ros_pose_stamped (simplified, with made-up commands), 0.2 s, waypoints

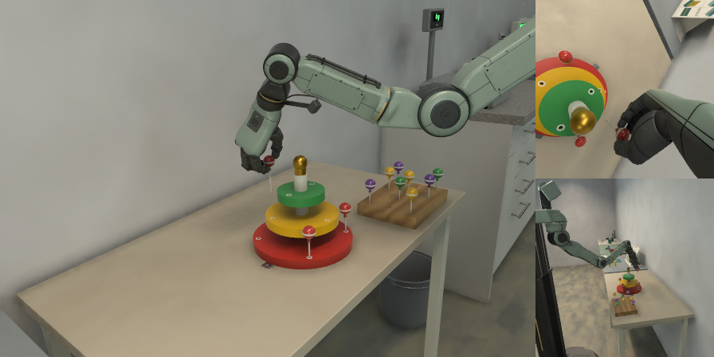R 622 453 209, 45 -54 -71, 13 83 -55, 21, tips 20 36 148, 31 77 149, 8 77 149, -14 52 67. Camera -224 1068 547, 76 -55 -35, -60 -80 -6
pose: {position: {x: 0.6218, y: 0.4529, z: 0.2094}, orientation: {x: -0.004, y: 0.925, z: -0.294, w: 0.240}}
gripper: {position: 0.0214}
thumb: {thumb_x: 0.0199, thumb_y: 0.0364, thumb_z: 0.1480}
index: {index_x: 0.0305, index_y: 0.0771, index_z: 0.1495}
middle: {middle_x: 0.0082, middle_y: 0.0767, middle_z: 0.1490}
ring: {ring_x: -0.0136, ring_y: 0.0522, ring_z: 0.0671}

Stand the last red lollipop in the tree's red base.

pose: {position: {x: 0.6104, y: 0.4888, z: 0.1835}, orientation: {x: 0.028, y: 0.927, z: -0.295, w: 0.231}}
gripper: {position: 0.0066}
thumb: {thumb_x: 0.0208, thumb_y: 0.0474, thumb_z: 0.1453}
index: {index_x: 0.0294, index_y: 0.0712, index_z: 0.1477}
middle: {middle_x: 0.0080, middle_y: 0.0711, middle_z: 0.1470}
ring: {ring_x: -0.0136, ring_y: 0.0523, ring_z: 0.0671}
